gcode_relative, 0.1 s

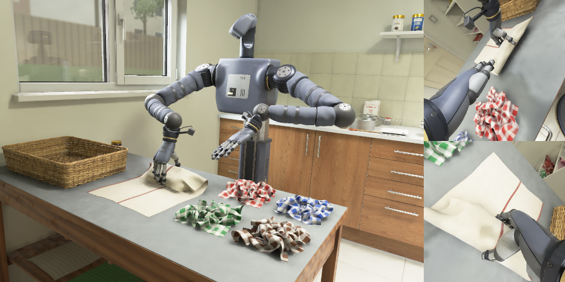R 526 -59 48, -38 0 -93, 93 0 -38, 90, tips 16 0 125, 21 106 124, 4 105 125, -13 104 122, -28 96 106. L 382 158 122, 0 0 -100, -87 50 0, 30, tips 56 -103 74, 27 -143 97, 5 -154 102, -18 -145 98, -40 -122 85. Base. Camera 1492 786 463, -81 -55 -21, -56 82 4

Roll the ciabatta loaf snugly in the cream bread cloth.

T1 G91 G1 X1.5 Y-0.1 Z0.1 A-0.2 B2.2 C0.0 S75.3
T2 G91 G1 X0.0 Y0.0 Z0.0 A0.0 B0.0 C0.0 S29.5
